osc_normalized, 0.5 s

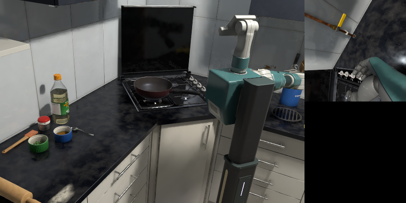R 545 -264 1086, 93 35 -13, 19 -75 -64, 42, tips 15 19 125, 21 75 125, 4 75 125, -12 76 122, -28 78 109. Base. Camera -959 839 1751, 82 -35 -45, -36 -93 6

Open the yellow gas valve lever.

[0.075, -0.413, -0.037, 0.292, -0.117, -0.344, 0.12, 0.000, 0.000, 0.000, 0.000, 0.000, 0.000, 0.000, 0.000, 0.000, 0.000, 0.000, 0.000, 0.000, 0.000, 0.000, 0.000, 0.000, 0.000]
